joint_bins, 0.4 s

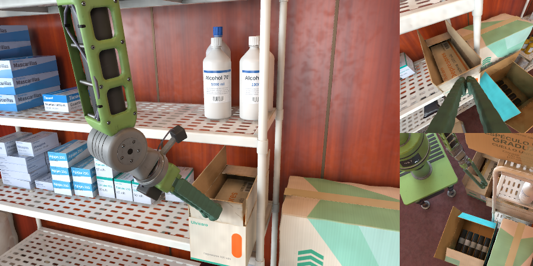R joints -45 46 127 -155 39 -4, 570 377 958, 65 27 -71, 39 -92 0, 0. Torso joints 117. Camera 287 -228 1361, 38 87 -30, 91 -41 -4

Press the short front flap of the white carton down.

128 141 97 134 117 117 0 128
